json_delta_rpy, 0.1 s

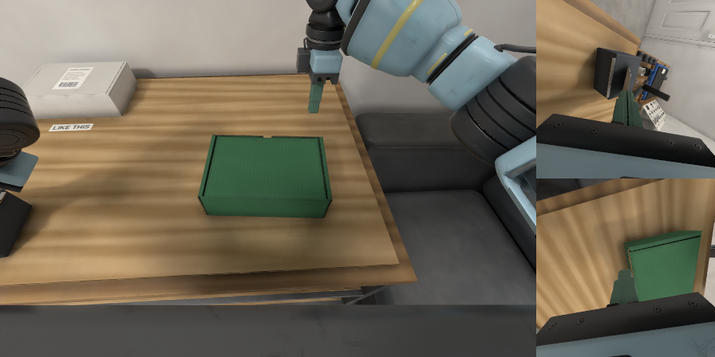R 611 -101 962, -15 1 -99, -99 -1 15, 0. L 393 491 964, -12 75 -65, -11 64 76, 0. Base. Head 0 55. Camera 191 -1 1285, 57 0 -82, 0 -100 0

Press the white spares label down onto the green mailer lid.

{"left": {"position": {"x": 0.2, "y": 0.6, "z": 2.0}}}
